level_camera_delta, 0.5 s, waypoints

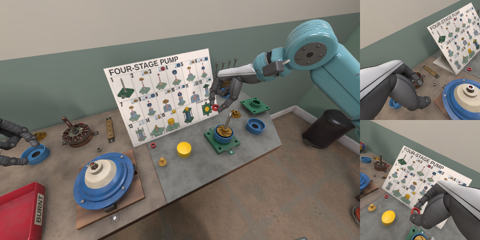R 108 261 318, -30 94 -17, -55 -2 84, 10, tips 16 28 124, 16 60 125, 6 45 65. L -357 279 170, 34 94 7, 20 0 -98, 19, tips 15 -23 124, 15 -70 125, 7 -43 74. Base. Camera 481, 0 72 70, 100 0 0

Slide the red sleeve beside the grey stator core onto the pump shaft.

R499500499500500500490t501506499i501494498m500500500 L499500499500500500500t500501500i500500500m500500500 B530463454
